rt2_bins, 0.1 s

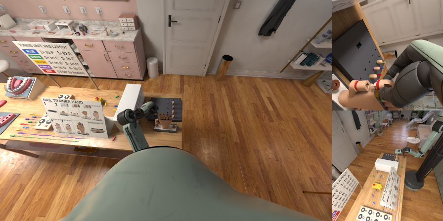R 546 17 1038, -2 -58 -82, 98 -16 9, 4, tips 19 40 148, 21 73 150, 8 54 76, -13 52 68. Base. Head -6 55. Camera 101 -7 1722, 57 -6 -82, -10 -99 0

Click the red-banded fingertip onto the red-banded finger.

0 128 128 126 128 128 128 255 128 128 128 128 128 128 128 128 128 128 128 128 128 128 128 128 128
